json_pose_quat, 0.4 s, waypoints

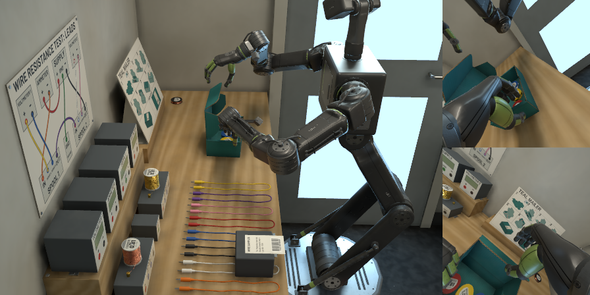R 506 -107 280, 29 2 -96, 95 10 29, 56, tips 15 11 124, 21 82 125, 4 82 126, -13 83 121, -27 85 109. L 433 13 94, -1 -22 -98, 7 97 -22, 35, tips 15 -22 124, 21 -72 125, 4 -72 125, -13 -72 122, -28 -74 109. Base. Camera 449 1630 1051, 2 -85 -53, -100 -2 0
{"right": {"position": [0.506, -0.107, 0.280], "rotation": [0.104, 0.661, 0.735, 0.107], "gripper": 0.056, "thumb": [0.015, 0.011, 0.124], "index": [0.021, 0.082, 0.125], "middle": [0.004, 0.082, 0.126], "ring": [-0.013, 0.083, 0.121], "little": [-0.027, 0.085, 0.109]}, "left": {"position": [0.433, 0.013, 0.094], "rotation": [0.003, -0.035, -0.993, 0.109], "gripper": 0.035, "thumb": [0.015, -0.022, 0.124], "index": [0.021, -0.072, 0.125], "middle": [0.004, -0.072, 0.125], "ring": [-0.013, -0.072, 0.122], "little": [-0.028, -0.074, 0.109]}, "base": [0.000, 0.000, 0.000]}

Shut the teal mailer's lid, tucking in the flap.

{"right": {"position": [0.506, -0.108, 0.280], "rotation": [0.105, 0.662, 0.734, 0.108], "thumb": [0.015, 0.012, 0.124], "index": [0.021, 0.083, 0.125], "ring": [-0.012, 0.083, 0.121], "little": [-0.027, 0.084, 0.109]}, "left": {"position": [0.447, 0.059, 0.117], "rotation": [0.001, -0.003, -0.992, 0.125], "gripper": 0.034, "thumb": [0.015, -0.023, 0.124], "index": [0.021, -0.071, 0.125], "middle": [0.005, -0.072, 0.125], "ring": [-0.012, -0.072, 0.121], "little": [-0.028, -0.075, 0.109]}}
